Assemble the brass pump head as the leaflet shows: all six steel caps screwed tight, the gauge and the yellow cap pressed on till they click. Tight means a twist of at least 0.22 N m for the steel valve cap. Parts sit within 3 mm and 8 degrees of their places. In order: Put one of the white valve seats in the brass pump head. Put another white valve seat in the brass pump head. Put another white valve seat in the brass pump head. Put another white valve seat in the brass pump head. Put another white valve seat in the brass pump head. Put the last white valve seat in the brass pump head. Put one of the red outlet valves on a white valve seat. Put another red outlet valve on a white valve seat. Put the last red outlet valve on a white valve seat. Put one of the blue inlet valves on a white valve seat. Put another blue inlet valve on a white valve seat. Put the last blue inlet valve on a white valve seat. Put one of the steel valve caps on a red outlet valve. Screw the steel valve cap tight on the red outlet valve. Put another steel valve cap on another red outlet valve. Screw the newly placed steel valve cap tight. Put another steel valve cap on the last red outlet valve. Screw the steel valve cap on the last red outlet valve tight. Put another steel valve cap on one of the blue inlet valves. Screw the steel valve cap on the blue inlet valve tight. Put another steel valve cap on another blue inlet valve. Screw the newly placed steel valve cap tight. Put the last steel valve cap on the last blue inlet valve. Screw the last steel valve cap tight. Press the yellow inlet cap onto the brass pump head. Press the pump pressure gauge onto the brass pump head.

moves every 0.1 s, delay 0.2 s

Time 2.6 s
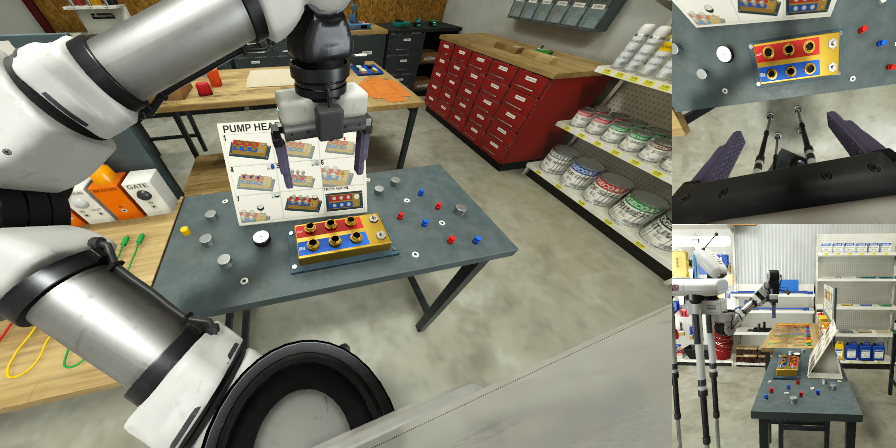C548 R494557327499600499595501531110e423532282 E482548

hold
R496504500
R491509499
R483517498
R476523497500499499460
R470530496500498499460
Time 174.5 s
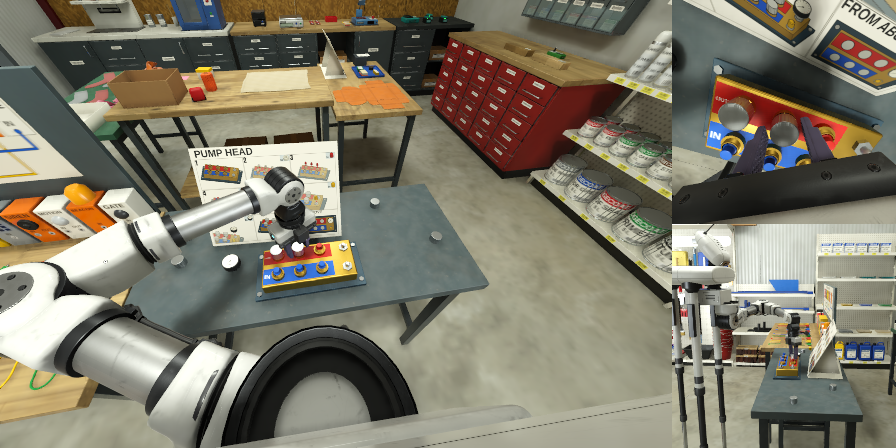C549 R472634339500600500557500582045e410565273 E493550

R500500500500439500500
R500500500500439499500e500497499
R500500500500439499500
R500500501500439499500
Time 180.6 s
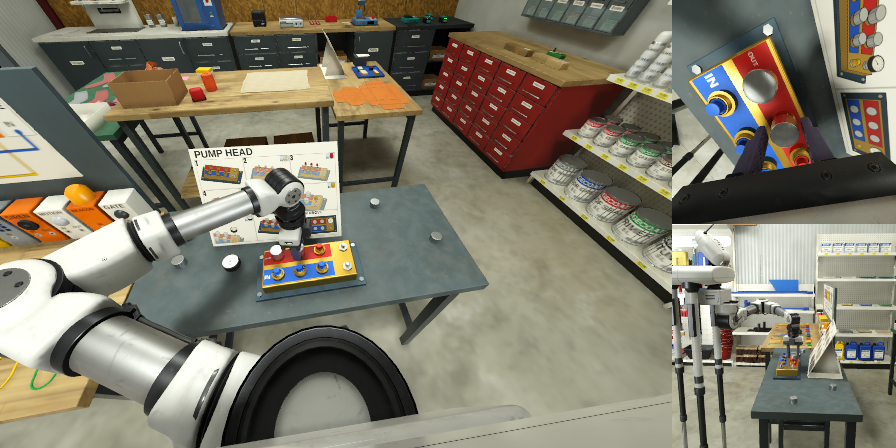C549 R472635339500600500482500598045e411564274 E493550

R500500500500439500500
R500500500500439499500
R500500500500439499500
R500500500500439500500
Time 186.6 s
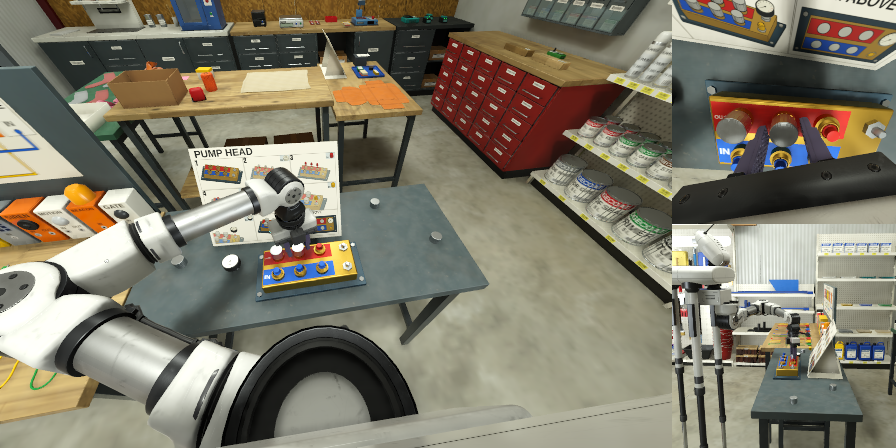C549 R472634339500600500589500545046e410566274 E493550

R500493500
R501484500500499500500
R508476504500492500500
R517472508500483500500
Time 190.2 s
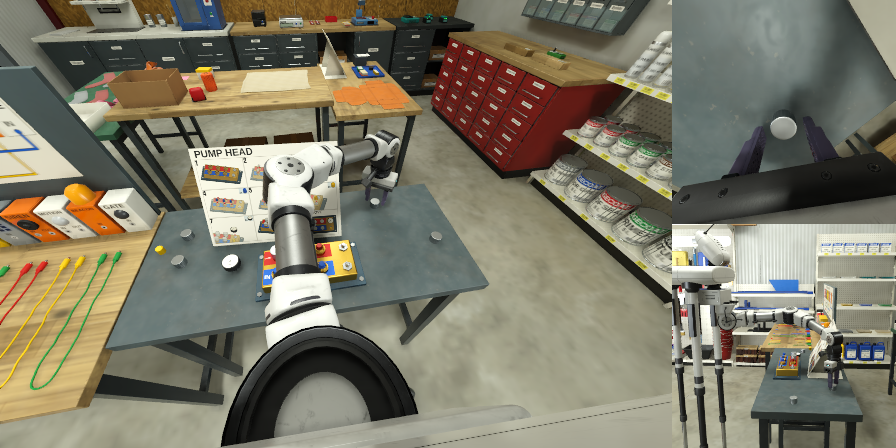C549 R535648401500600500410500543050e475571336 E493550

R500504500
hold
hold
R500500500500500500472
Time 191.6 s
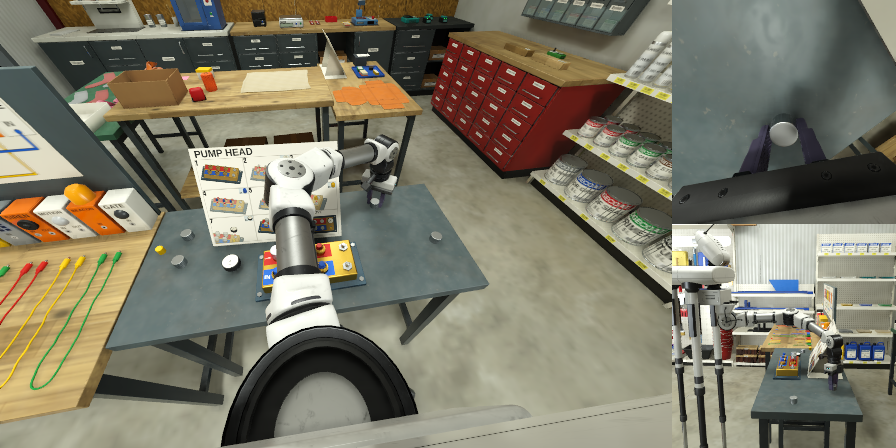C549 R535650401500600500410500543033e475572336 E493550

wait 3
R500491500
R499482498500499500500
R497472492500491500500
R495468484499481500500
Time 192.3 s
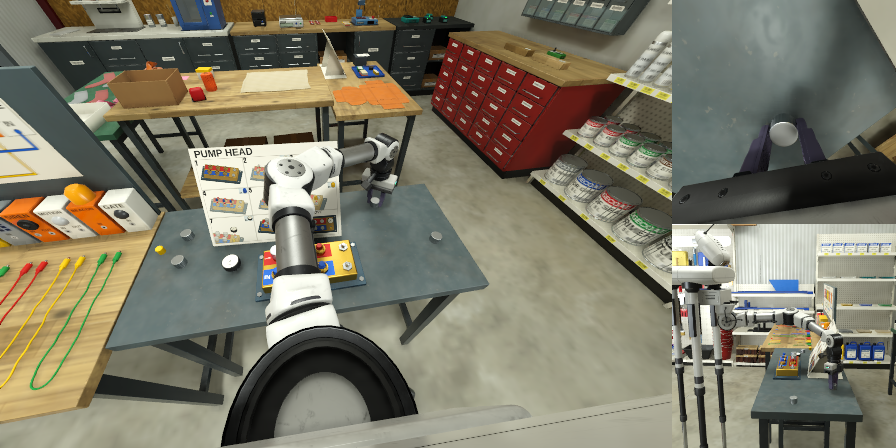C549 R535646401500600500409500542033e475570336 E493550

R492469472499471500500
R488475460500465500500
R484483453500463500500
R483489451499462499500
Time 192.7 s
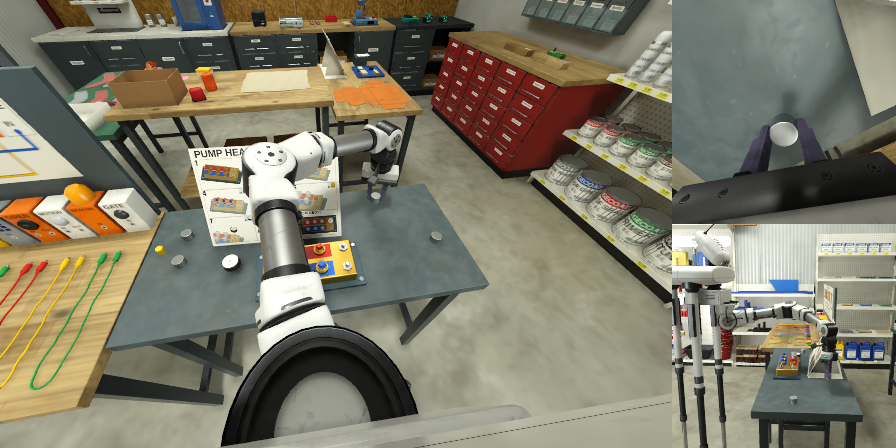C549 R532634390500600501400500505033e465559331 E493550

R480492452498461499500
R476493453499461500500e466481474
R471493456499461500500e462492472
R467493459499462499500e460497469
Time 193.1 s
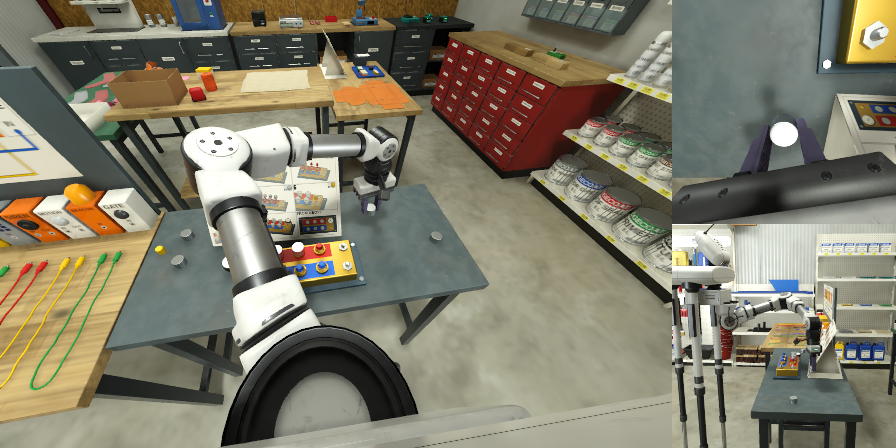C549 R523630370500600501413500451033e450549321 E493550

R462493464499462499500e459504466
R459493467499462500500e461500462
R456493470499461500500e464499459
R456493473499462500500e466503458
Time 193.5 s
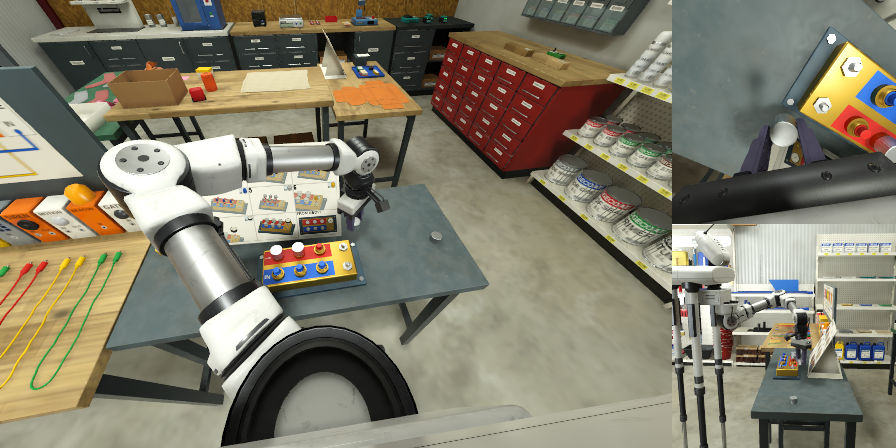C549 R508627354500600500452501412033e433549306 E493550

R459495477499466500500e471504460
R464498481499471500500
R475503486500481500500
R486506492500491500500
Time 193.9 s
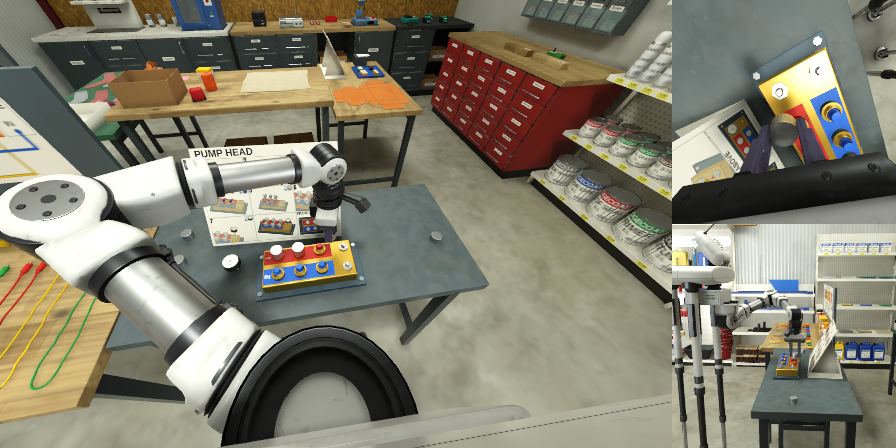C549 R491625344500600500501500400033e421549289 E493550

R494505497
R498502499500499500500
hold
hold
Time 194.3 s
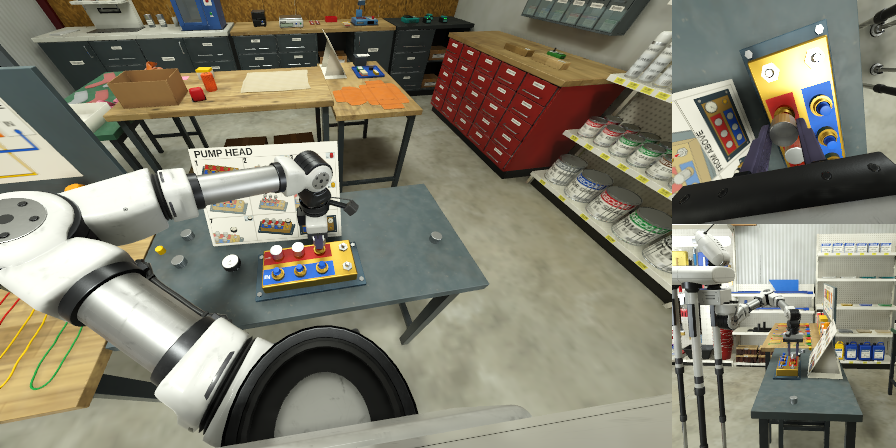C549 R487627341500600500509500400033e419549285 E493550

R499502500
R499506500
R499509500
R500510500
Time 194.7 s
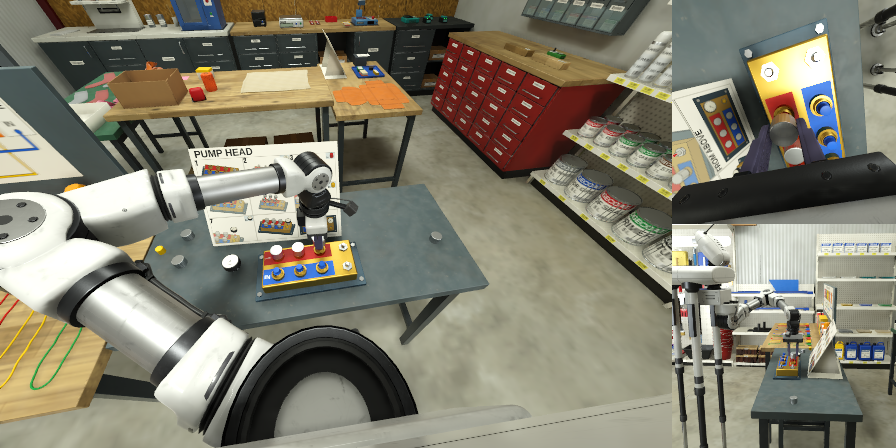C549 R487628341500600500509500400033e418549285 E493550

R500511500
R500511500500502500500
R500508500500512500500
R500505500500526500500
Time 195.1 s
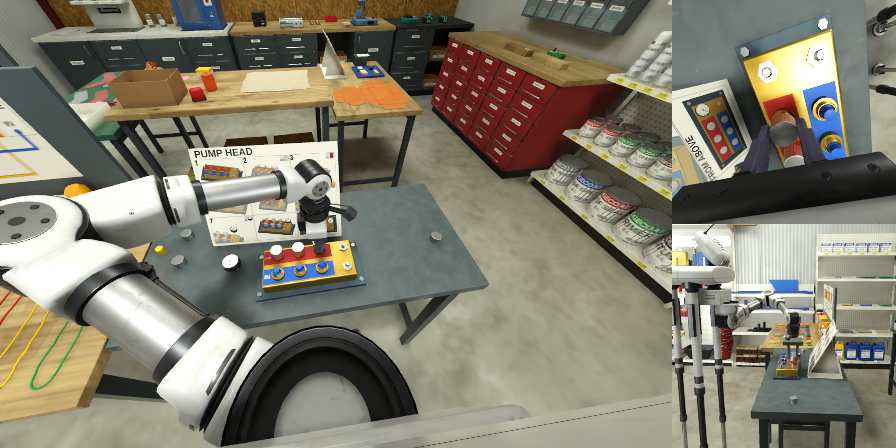C549 R487633341500600500508500400033e418552286 E493550

R500503500500542501500
R500503500500554501500
R500503500500560500500
R500503500500561500500
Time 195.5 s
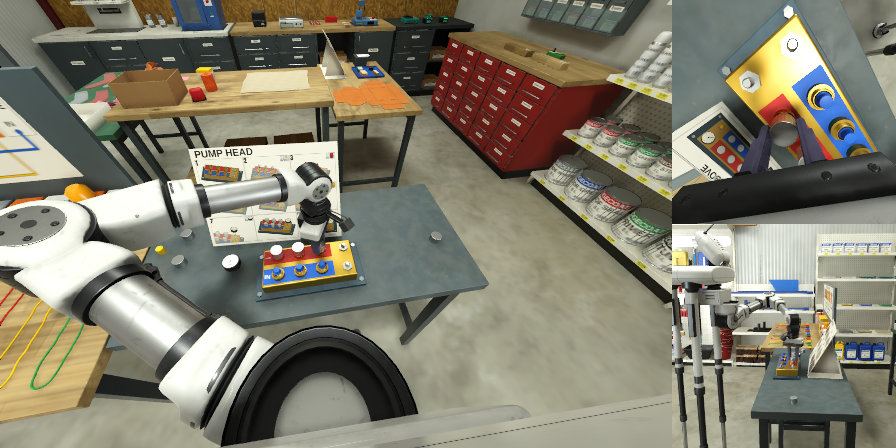C549 R487633341500600500454500411033e418554287 E493550

R500503500500561501500
R500503500500562501500e497514501
R500503500500562501500
R500503499499561501500
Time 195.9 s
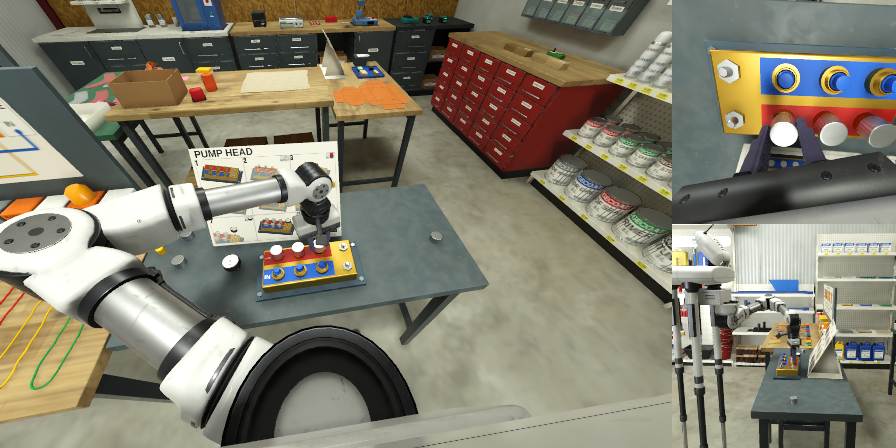C549 R487633342500600500402500480033e417558287 E493550

R500503499499561501500
R500503499499562501500
R500503499500562501500
R500503499500561501500
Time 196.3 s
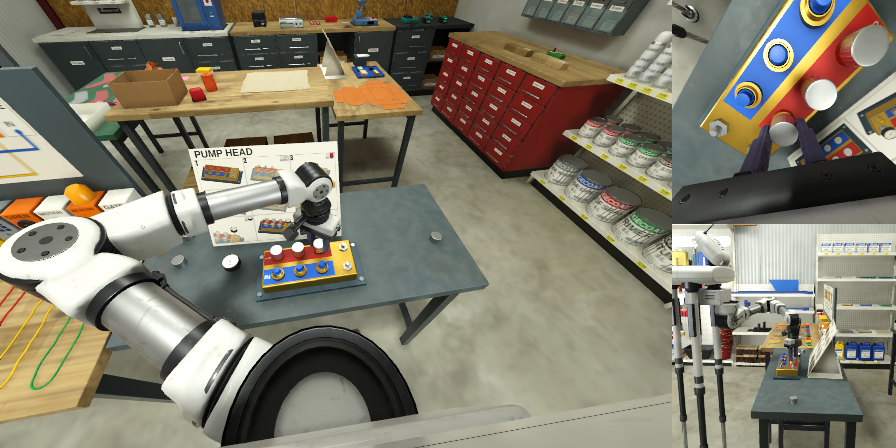C549 R487633342500600500423500564033e416561287 E493550

R500503499500561501500
R500503499500562501500
R499503499500562501500
R499503499500561501500e499509500
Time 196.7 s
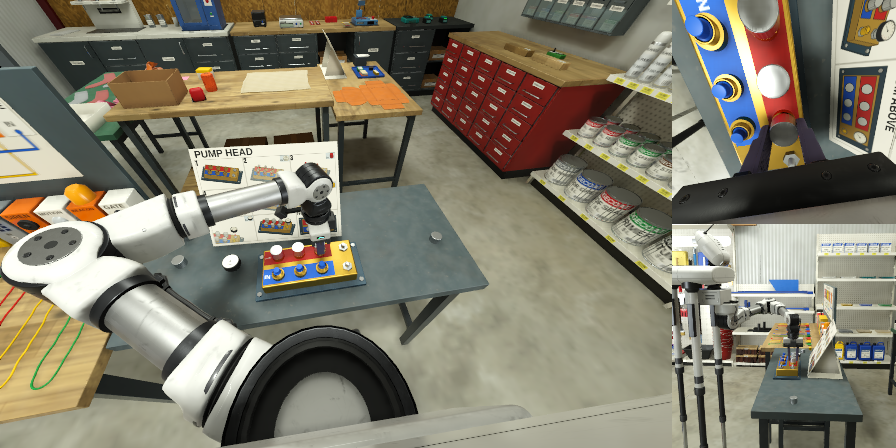C549 R487634341500600500502500600033e416563287 E493550

R499503499500561501500
R499503499500562501500
R499503499500562501500
R499503499500561501500
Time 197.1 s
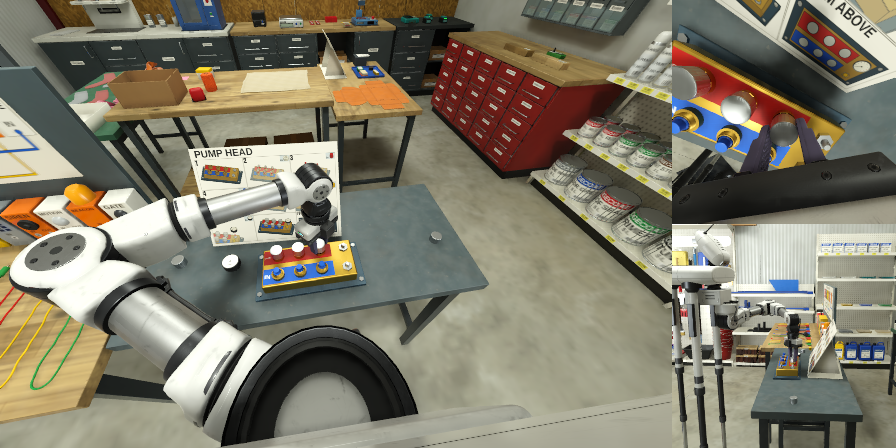C549 R487634341500600500579500561033e415566287 E493550

R499503499499561501500
R499503499499560501511
R499503500499549501500
R499503500500534501500
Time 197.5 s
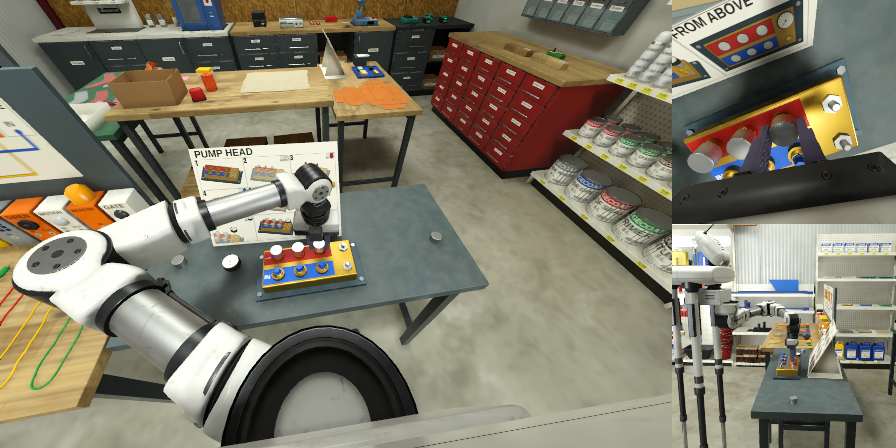C549 R487634341500600500597500478033e415567287 E493550

R499503500500507501500e499506500
R500501499500481500500
R501500500500459500500
R500499500500446500500
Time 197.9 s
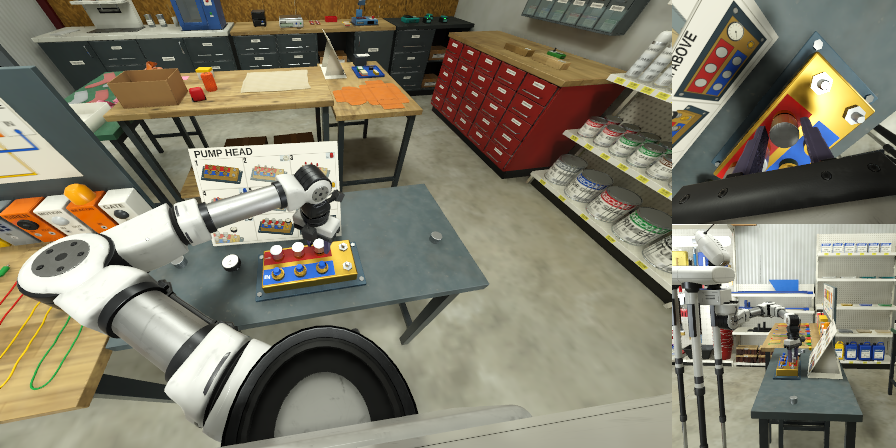C549 R487634341500600500593500464044e415569286 E493550

R500499500500441500500
R500499500500439500500
R500500500500439499500
R500500500500439499500
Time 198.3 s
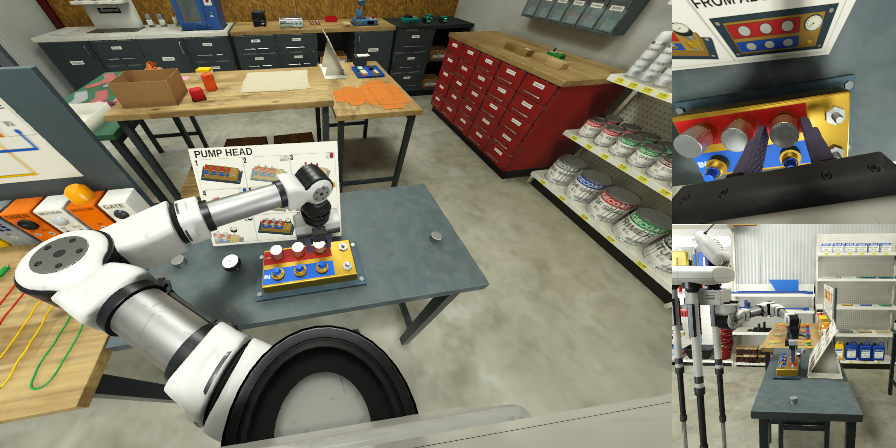C549 R487634341499600500590501544044e415566287 E493550

R500499500500439500500
R500499501500439500500
R500500500500439500500
R500500500500439499500e500498499
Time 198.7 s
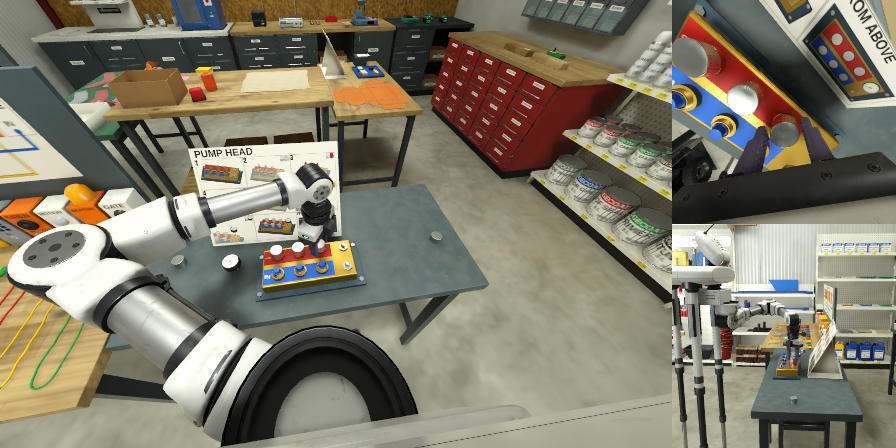C549 R487634341499600500522501598044e416564287 E493550

R500500500501439499500
R500500500501439500500
R500500500500439500500
R500500500500439500500
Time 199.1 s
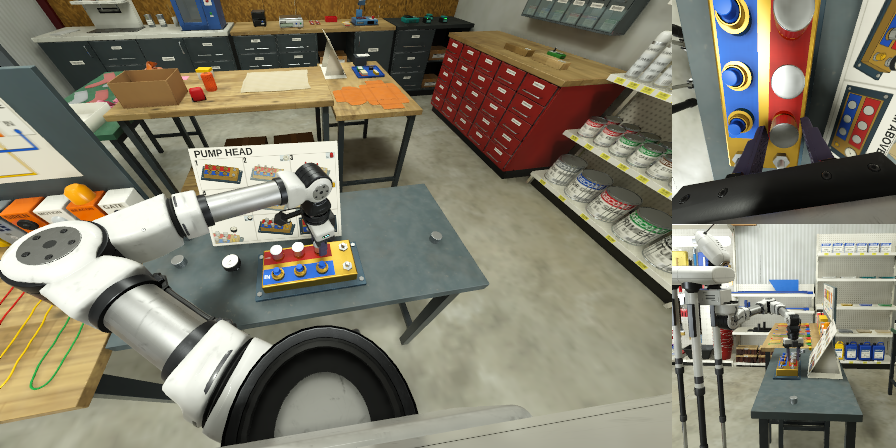C549 R487634341499600500437500578044e416562287 E493550

R500500500500439500500
R501500500500439499500e501496500
R500500500500439499500
R500500500500439500500
